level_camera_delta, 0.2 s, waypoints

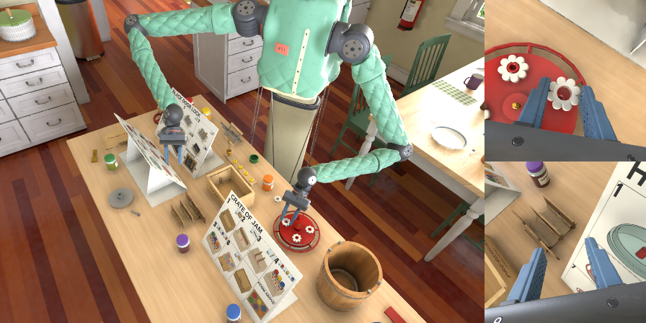R -256 1054 977, 2 74 -67, -100 1 -2, 46. L 252 1185 771, -36 75 -56, -84 0 54, 35. Base. Camera 2053, 4 73 68, 100 -5 0

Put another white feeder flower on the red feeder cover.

R500500500500500500500 L500500500500500500466 B500500500
